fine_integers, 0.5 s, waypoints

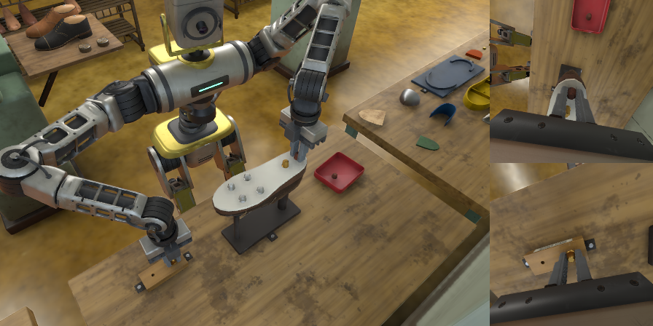R 377 -284 34, 0 0 -100, 1 100 0, 16. L 388 93 221, 0 0 -100, 100 9 0, 16. Base. Camera 820 -358 862, -56 37 -74, 55 83 1
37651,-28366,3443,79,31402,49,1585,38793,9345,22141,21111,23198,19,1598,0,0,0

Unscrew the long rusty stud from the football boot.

37653,-28349,3466,83,31406,50,20,38767,9356,22120,21102,23215,22,2598,3,0,0
